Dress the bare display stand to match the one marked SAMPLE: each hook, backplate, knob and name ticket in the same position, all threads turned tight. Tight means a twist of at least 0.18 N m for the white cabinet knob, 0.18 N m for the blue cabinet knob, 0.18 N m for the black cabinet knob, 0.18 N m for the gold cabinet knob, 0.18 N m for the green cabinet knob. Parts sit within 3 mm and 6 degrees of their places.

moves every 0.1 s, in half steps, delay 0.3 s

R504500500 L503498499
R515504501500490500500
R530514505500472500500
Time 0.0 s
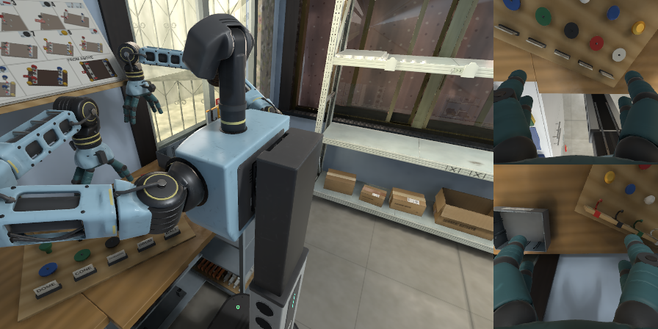C531 R404583473500600500449500414112t519434631i519566631m481566631r481434631e480542477 L405604383500600500551500586112t519566631i519434631m481434631r481566631e402562308

R556526510500446500500 L504500501
R581540518500422500500
R599548522500404500500
R609554522498394499500 L504498501
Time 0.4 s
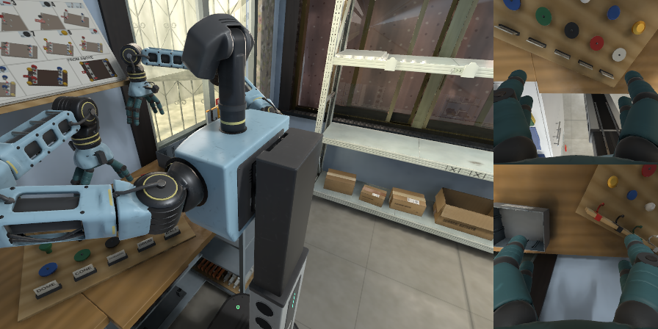C531 R407585473500600500458500409112t519434631i519566631m481566631r481434631e482542479 L405604383500600500551500586112t519566631i519434631m481434631r481566631e402562308

R614558521498388499500
R614560521499386497500
R614558521501386498500e600548546
R614558521501386498500e602550536
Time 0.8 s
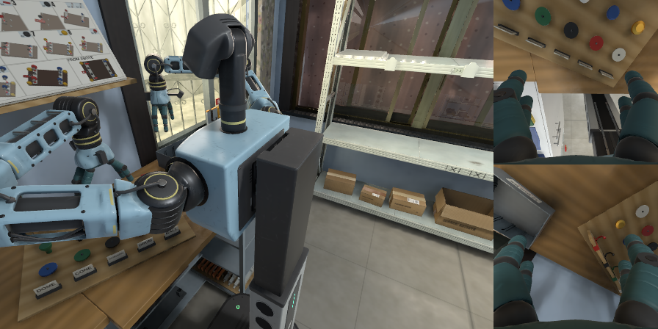C531 R424594477499600500516500401112t519434631i519566631m481566631r481434631e497545492 L405604384500600500551500586112t519566631i519434631m481434631r481566631e402562308

R614558521501386498500e603556528
R614560521499386497500e604564520
R612558521500388496500e603562509
R608556519501392496500
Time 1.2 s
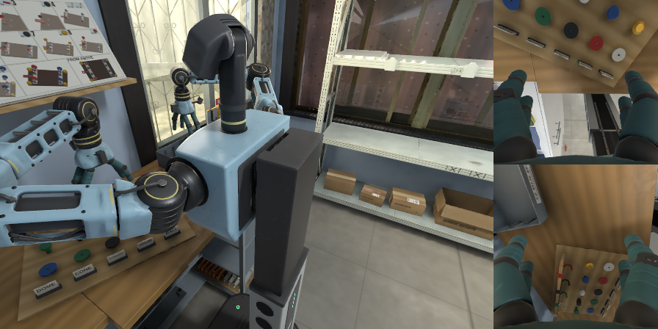C531 R444604481499600500577501436112t519434631i519566631m481566631r481434631e516554502 L405604384500600500551500586112t519566631i519434631m481434631r481566631e402562308

R592548516501406498500
R572538512501426498500
R548526508501452498500
R525512503501476498500
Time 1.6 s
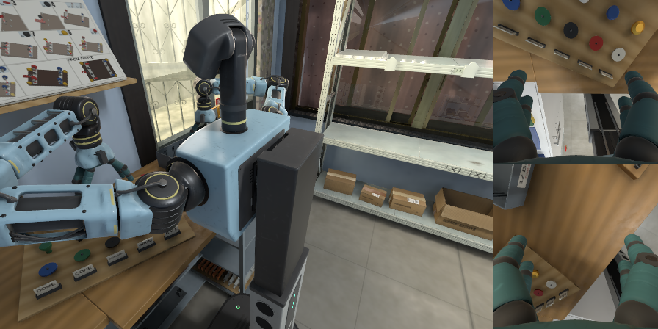C531 R463615485499600500600501500112t519434631i519566631m481566631r481434631e535566504 L405604384500600500551500586112t519566631i519434631m481434631r481566631e402562308

hold
hold
hold
hold
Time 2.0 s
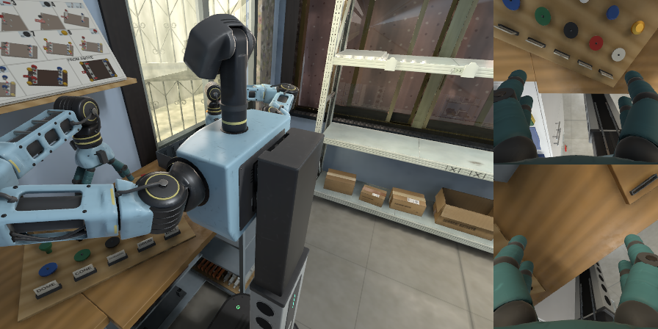C531 R471619487499600500596501528112t519434631i519566631m481566631r481434631e546573502 L405604384500600500551500586112t519566631i519434631m481434631r481566631e402562308

hold
hold
R503498499
hold
R503498497
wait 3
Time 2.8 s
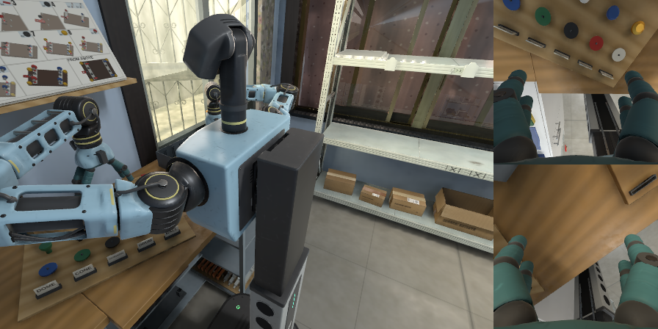C531 R471619487500600500596500528112t519434631i519566631m481566631r481434631e546573502 L405604384500600500551500586112t519566631i519434631m481434631r481566631e402562308

R501498498 L501498498
R501488498e497486501 L501488498e500488500
R501470498e497468501 L503470499e500470500
R503452499e497454501 L503452497e499456502
R503442499e497446501 L503442497e499448502
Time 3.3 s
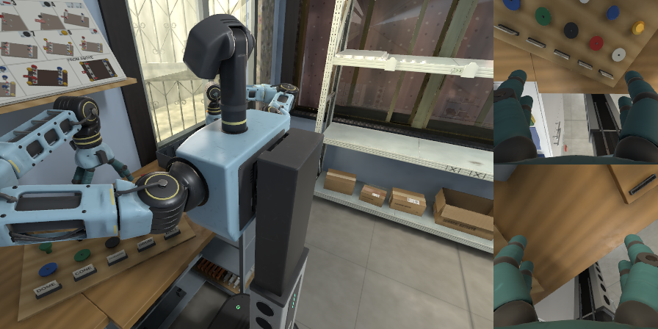C531 R471619487500600500596500528112t519434631i519566631m481566631r481434631e546573502 L405604384500600500551500586112t519566631i519434631m481434631r481566631e402562308

R503438499e496444500 L501440496e499446502
R501444498e496444500 L501444498e499446502
R501456498e497448501 L501456498e500450500
Re497466501 Le500468500
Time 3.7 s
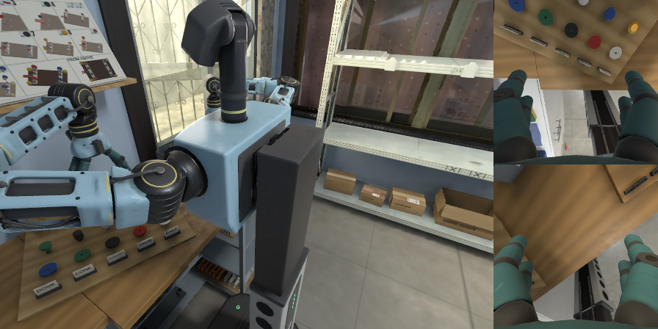C531 R471610487500600500596500528112t519434631i519566631m481566631r481434631e546566502 L405595384500600500551500586112t519566631i519434631m481434631r481566631e402556308

hold
L503498499
hold
R503496499
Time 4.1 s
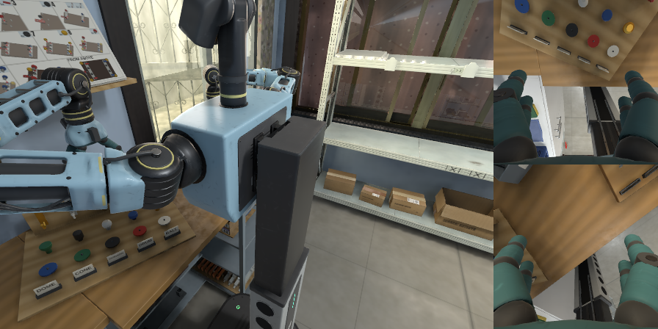C531 R471604487500600500596500528112t519434631i519566631m481566631r481434631e546557502 L405588384500600500551500586112t519566631i519434631m481434631r481566631e402547308

hold
L501500498t500495500i500505500m500505500r500495500
L490512498500492500500t500488500i500512500m500512500r500488500
L477528500500482500500t500488500i500512500m500512500r500488500
L458552503500468500500t500489500i500511500m500511500r500489500
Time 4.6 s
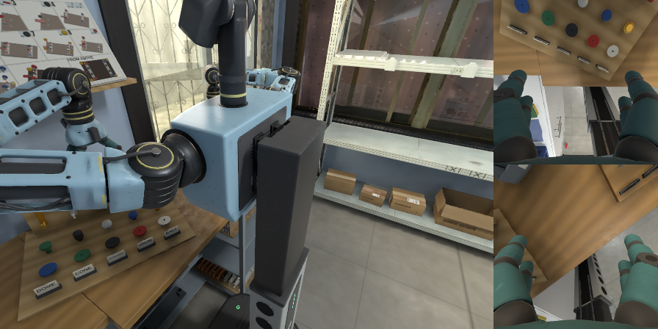C531 R471603487500600500596500528112t519434631i519566631m481566631r481434631e546557502 L405588384500600500551500586112t519566631i519434631m481434631r481566631e402546308

L442570506500458500500t500489500i500511500m500511500r500489500
L431582506501450503500t500489500i500511500m500511500r500489500
L427588507501446503500t500489500i500511500m500511500r500489500
L427590507501446503500t500489500i500511500m500511500r500489500
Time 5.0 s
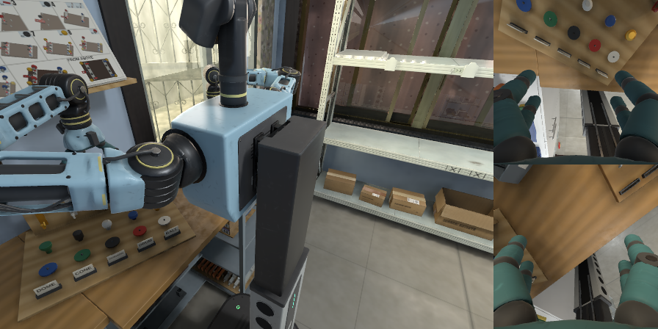C531 R471603487499600500596501528112t519434631i519566631m481566631r481434631e546557502 L401593384501600500542500591091t519553631i519446631m481446631r481554631e401548308

L424590508501444503500t500489500i500511500m500511500r500489500
L424590508501444503500t500488500i500511500m500511500r500489500e488520527
L424590508501444503500t500495500i500511500m500511500r500489500e487524529
L424590508501446503500t500495500i500505500m500505500r500495500e487526536
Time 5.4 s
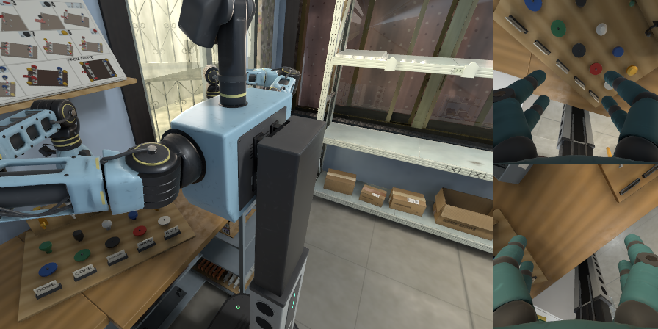C531 R471603487500600500596500528112t519434631i519566631m481566631r481434631e546557502 L388608386501600500511500599065t519539631i519458631m481458631r481542631e399554310

L427592507501446503500t500499500
L427590507500446504500t500493498i500508498m500508498r500492498
L429584507500448504500t500499500i500503500m500503500r500497500
L440572505501456503500
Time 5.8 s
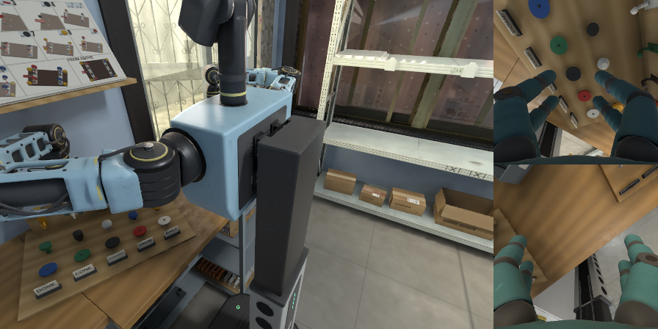C531 R471603487499600500596501528112t519434631i519566631m481566631r481434631e546557502 L374625388502600500477501597044t519530631i519470632m481470632r481530632e397558315

L456554505501466503500
L473532503501478503500i500499500m500499500r500501500
L489514500
hold
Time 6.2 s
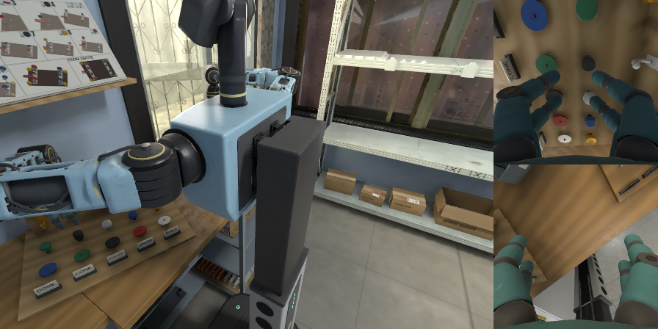C531 R471603487500600500596500528112t519434631i519566631m481566631r481434631e546557502 L361640389501600499448501585037t519527631i519473631m481473631r481527631e395564324

hold
hold
hold
hold
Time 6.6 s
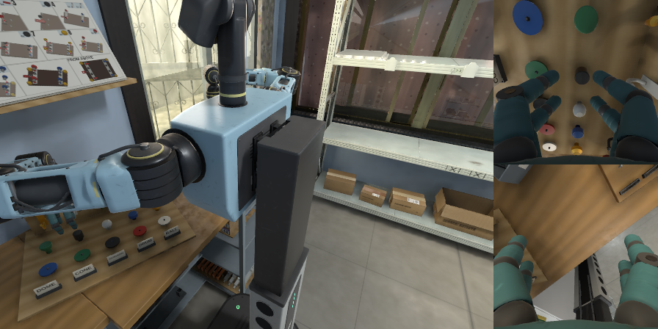C531 R471603487500600500596500528112t519434631i519566631m481566631r481434631e546557502 L358645389501600500440501580039t519528631i519473631m481473631r481527631e395567326

hold
L503496497
hold
hold
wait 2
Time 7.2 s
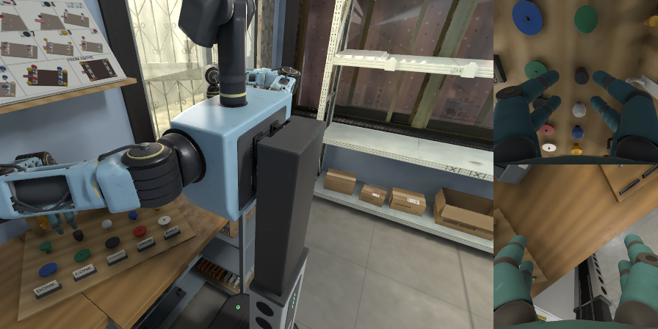C531 R471603487500600500596500528112t519434631i519566631m481566631r481434631e546557502 L358645389500600500440500580039t519528631i519473631m481473631r481528631e395567326

B492503498
B479510496
B466516494
R511492483 B459518492
L507496488 B461517492
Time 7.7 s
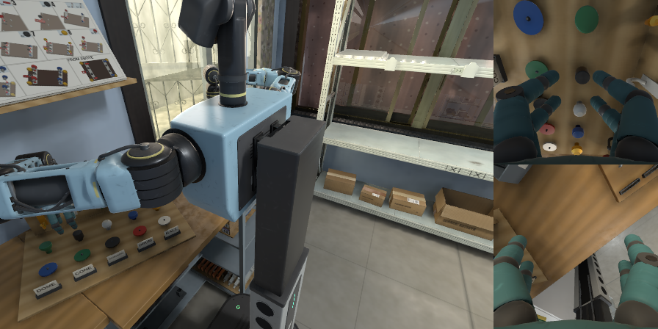C531 R472604487500600500596500527112t519434631i519566631m481566631r481434631e547557501 L358645389500600500440501580039t519528631i519473631m481473631r481528631e395566325

B471513494
B486506498
hold
hold
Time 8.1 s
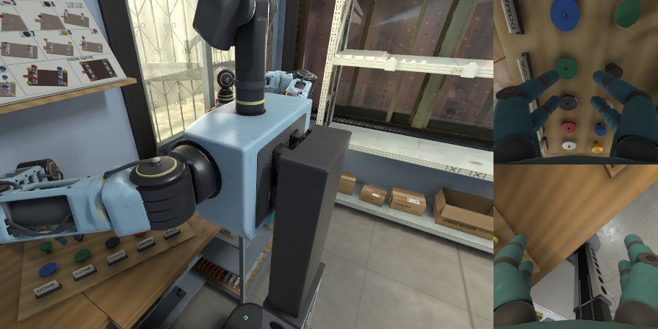C531 R486603471499600501597501525112t519434631i519566631m481566631r481434631e560557486 L370644376500600500442499581039t519528631i519473631m481473631r481528631e404566312

hold
R507496492500500500500
hold
hold
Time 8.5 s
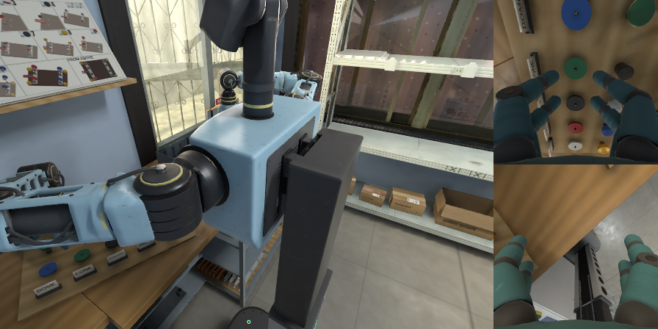C531 R486604470500600500597500525112t519434631i519566631m481566631r481434631e562557483 L371645376500600500442500582039t519528631i519473631m481473631r481528631e406567311

hold
hold
hold
hold
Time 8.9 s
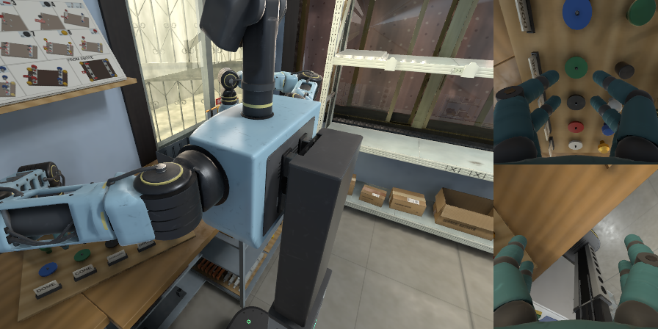C531 R488603469500600500597500525112t519434631i519566631m481566631r481434631e562557483 L372644375500600500442500582039t519528631i519473631m481473631r481528631e406566310

hold
L504512495
L503532497
L505556498
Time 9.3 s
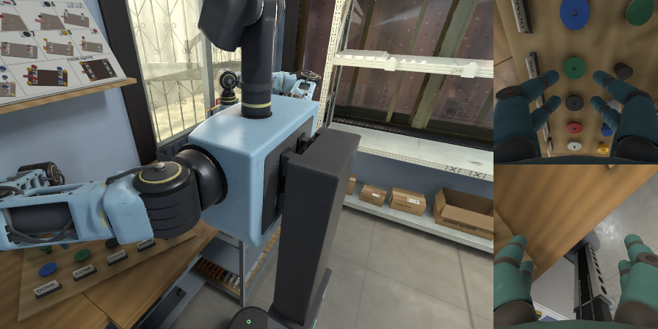C531 R487604470500600500597500525112t519434631i519566631m481566631r481434631e562557483 L371645375500600500442500582039t519528631i519473631m481473631r481528631e406566311

L505570498
L506572496
L506566496
L503552497
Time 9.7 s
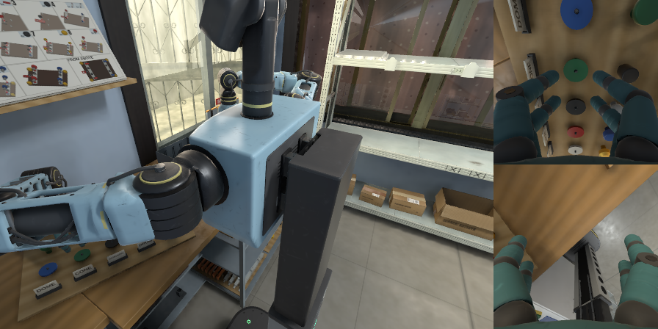C531 R487603470500600500597500525112t519434631i519566631m481566631r481434631e562557483 L372649375500600500442500582039t519528631i519473631m481473631r481528631e406569312

L503538497
L503520499
hold
hold
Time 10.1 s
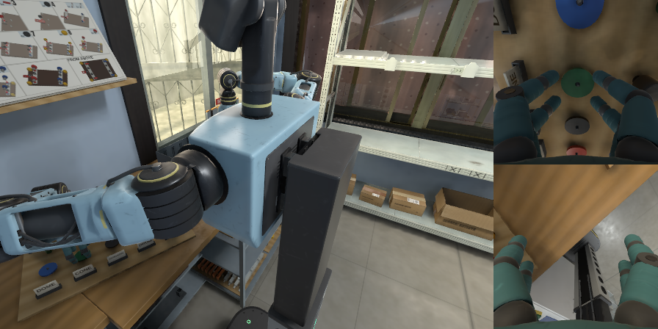C531 R487603470500600500597500525112t519434631i519566631m481566631r481434631e562557483 L372662375501600500442501582039t519528631i519473631m481473631r481528631e407574314

hold
Lt500494500i500505500m500505500r500495500
hold
Lt500494500i500505500m500505500r500495500
Lt500500499i500505500m500505500r500500499
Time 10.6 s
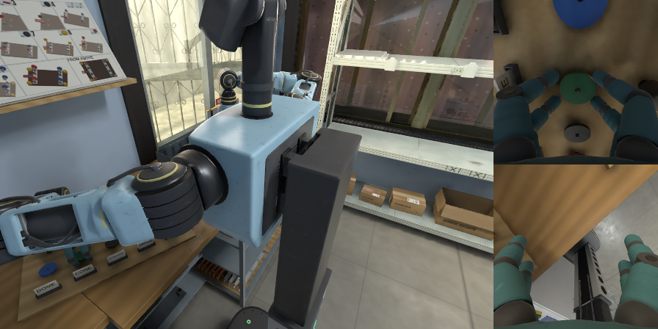C531 R487603470500600500597500525112t519434631i519566631m481566631r481434631e562557483 L372664375500600500442500582039t519528631i519473631m481473631r481528631e407576315

Li500505500m500505500r500501500
Li500501500m500505500
Li500499500m500505500
Lt500497500i500504499m500503499r500496499
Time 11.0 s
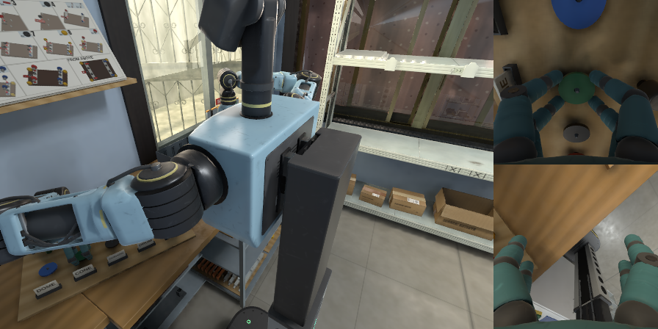C531 R487603470500600500597500525112t519434631i519566631m481566631r481434631e562557483 L372664375500600500442500582030t519524632i519477631m481478631r481524631e407576315

Lt500494498i500510497m500507497r500490497
Lt500493499i500511497m500508497r500489497
L501490498
L501474498m500508497
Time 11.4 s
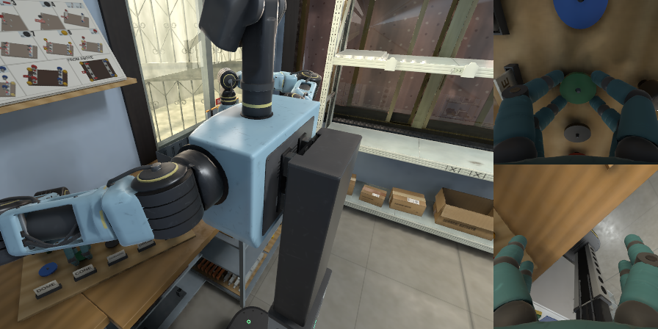C531 R487603470500600500597500525112t519434631i519566631m481566631r481434631e562557483 L372664375500600500442500582031t519525631i519478631m481481632r481526631e407576315

L503450499
L504426500500498500500
L515416510500490500500
L533424525500478500500t500493498i500512496m500510497r500489497
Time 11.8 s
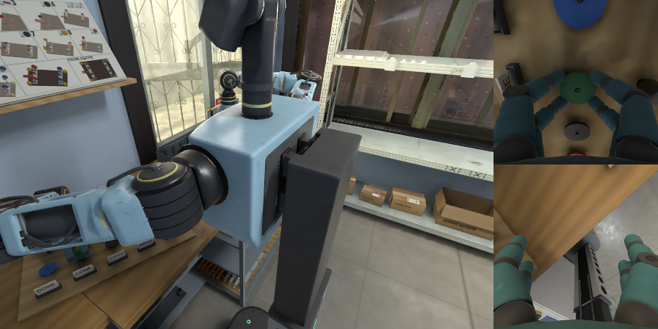C531 R487603470500600500597500525112t519434631i519566631m481566631r481434631e562557483 L372663375500600500442500582028t519524631i519480631m481482631r481524631e407575314

L547442541500466500500t500492498i500513496m500511497r500488497
L554464548500460500500t500492497m500512496r500487496
L558478552501458498500m500511496e497488531
L558486550501458498500i500514495
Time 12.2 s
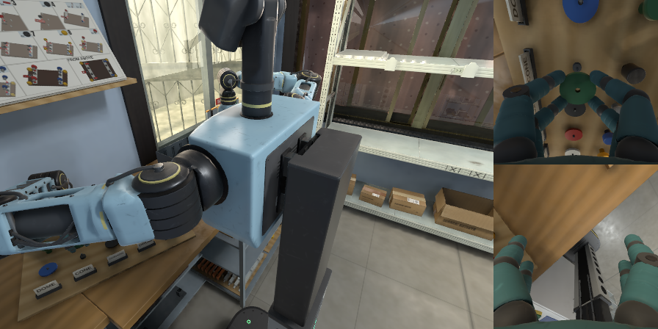C531 R487603469500600500597500525112t519434631i519566631m481566631r481434631e562557483 L374650377499600500438499578027t519524631i519480631m481482631r481524631e406569311

L556486549501458498500t499493498r500489497
L557486547500458500500
L550488542500462500500
L540490534500470500500
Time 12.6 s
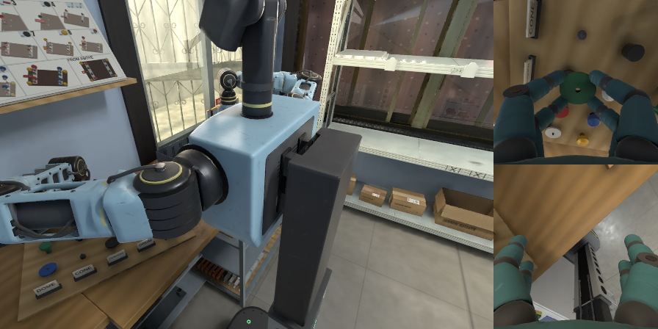C531 R487603470500600500597500525112t519434631i519566631m481566631r481434631e562557483 L384644386499600500420499560027t519523630i519480631m481483631r481523630e406567315

L528494521501480498500
L515496510
hold
hold
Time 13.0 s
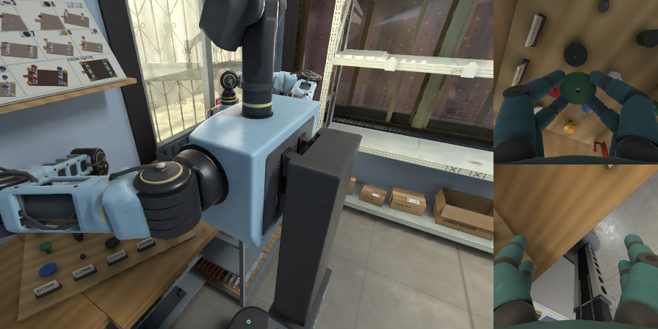C531 R487603470500600500597500525112t519434631i519566631m481566631r481434631e562557483 L393642394499600500408499539027t519523630i519480631m481483630r481523630e405566321

hold
hold
hold
B500496499
B500490497
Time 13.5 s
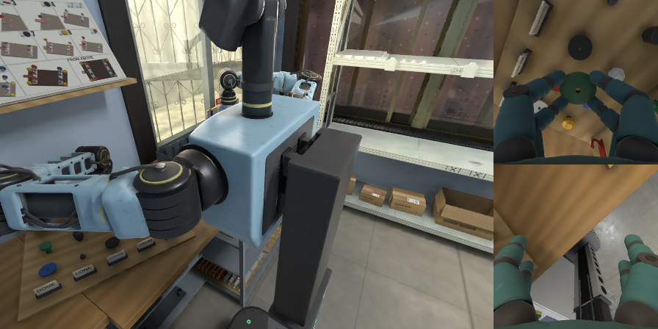C531 R487603470500600500597500525112t519434631i519566631m481566631r481434631e562557483 L395642396500600500406500535027t519523630i519480631m481483630r481523630e406566322

B499483494
B499477492
B499470490
B498463488
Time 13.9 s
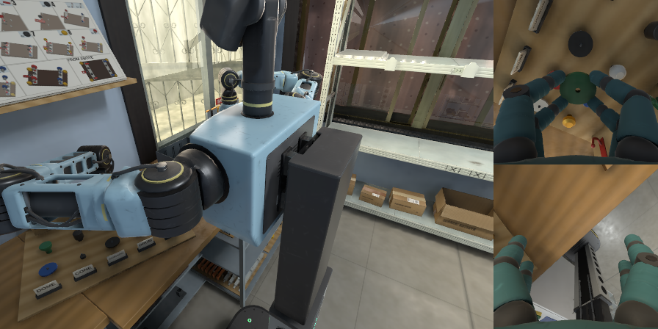C531 R489603471500600500597500524112t519434631i519566631m481566631r481434631e564557484 L396642398500600501407500536027t519523630i519480631m481483630r481523630e406566324

B498458486
B498453484
B497449483
B497445482
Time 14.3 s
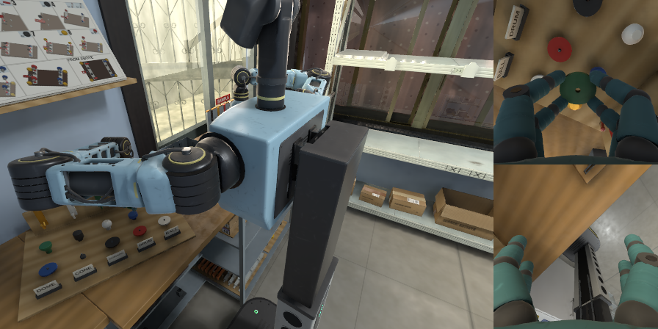C531 R501603484500600500598500521112t519434631i519566631m481566631r481434631e575557493 L406642414500600500408500539027t519523630i519480631m481483630r481523630e413566338

B497441480
B497438479
B496437479
B496437479
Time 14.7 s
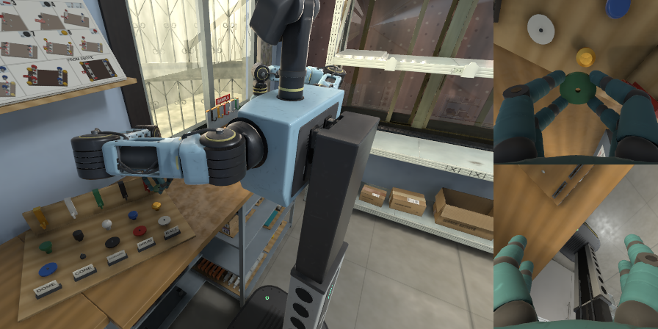C531 R521603504500600500599500516112t519434631i519566631m481566631r481434631e594557508 L422642439500600500410500544027t519523630i519480631m481483630r481523630e425566361

B496436479
B497437479
B497438479
B497440480
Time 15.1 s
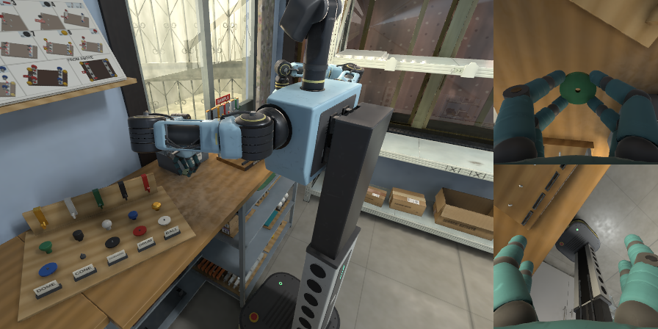C531 R547604526500600500600500510112t519434631i519566631m481566631r481434631e620557525 L444642468500600500413500549027t519523630i519480631m481483630r481523630e441566390

B497443481
B497447482
B498451484
B498456486
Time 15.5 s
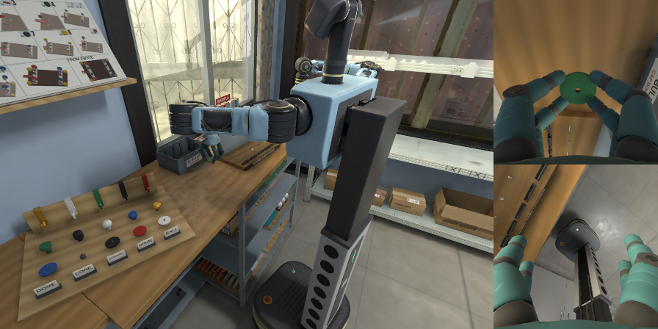C531 R573604546500600500600500503112t519434631i519566631m481566631r481434631e646557540 L467642494500600500416500555027t519523630i519480631m481483630r481523630e459566417

B498462487
B498468489
B499474491
B499480494
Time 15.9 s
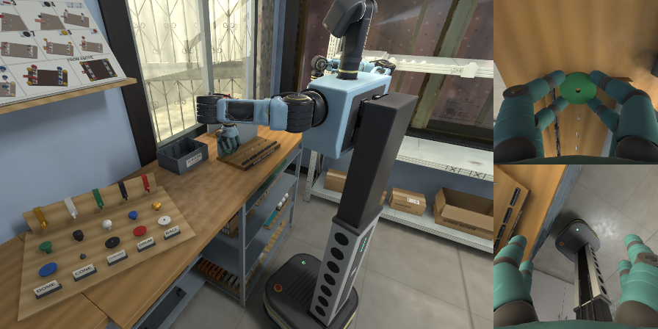C531 R594604560500600500600500499112t519434631i519566631m481566631r481434631e667557552 L485642513500600500419500559027t519523630i519480631m481483630r481523630e475566437

B500487496
hold
hold
Li501514495m501510497r501489498
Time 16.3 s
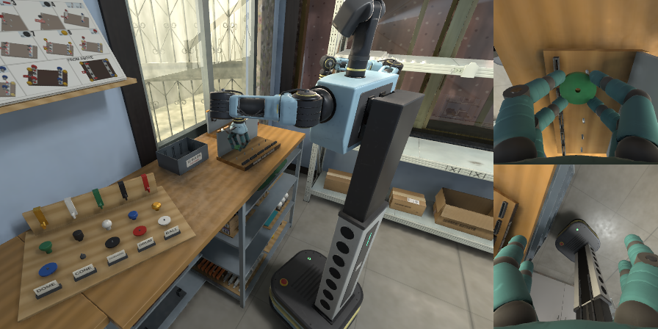C531 R605604567500600500600500496112t519434631i519566631m481566631r481434631e679557557 L495642522500600500420500560027t519523630i519480631m481483630r481523630e484566448

Li501514495m501510497r501489498
Li501514495m501510497r501489498
Li501514495m501510497r501489497
Li501514495m501510497r501489497
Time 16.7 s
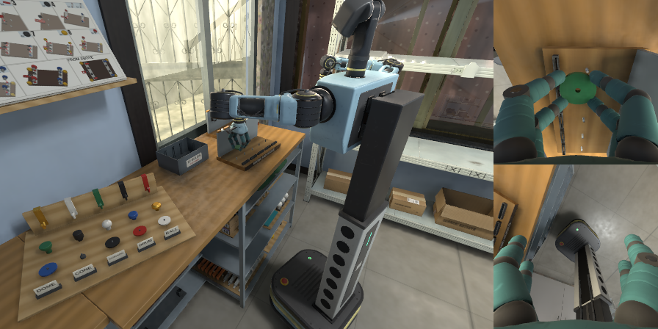C531 R605603567500600500600500496112t519434631i519566631m481566631r481434631e681557558 L495642523500600500420500561027t519523630i519480631m481483631r481523631e485566449

Li501514495m501510496r501489496
Li501514495m501510496r501489496
Li501514495m501510496r501489496
Li501514495m501510496r501489497
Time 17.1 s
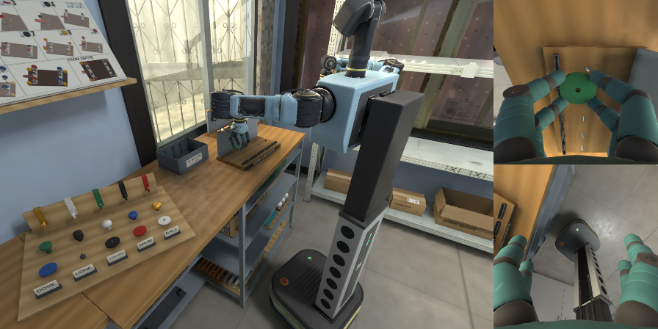C531 R605603567500600500600500496112t519434631i519566631m481566631r481434631e681557558 L496642523500600500420500561027t519523630i519480631m481483631r481523631e485566450

Li501514495m501510496r501489497
Li501514495m501510496r501489497
L500504506i501514495m501510497r501489497
L498512516i501514495m501510497r501489497
L496526526i501514495m501510497r501489497
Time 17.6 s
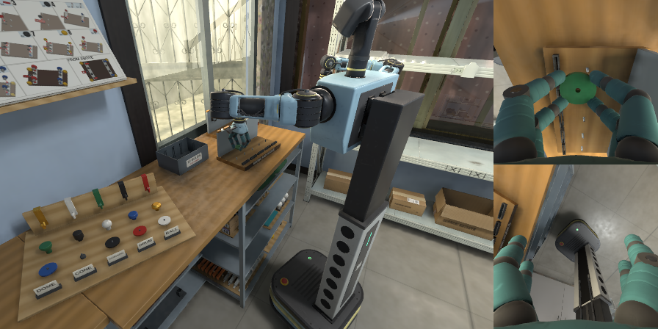C531 R605603567500600500600500496112t519434631i519566631m481566631r481434631e681557558 L495642523500600500420500561027t519523630i519480631m481483630r481523630e485566449

L496538533i501514495m502510496r502489497
L498542527i502514495m502510496r502489497
L497538518i502514495m502510496r502489497
L500526506i502514495m502510497r502489497
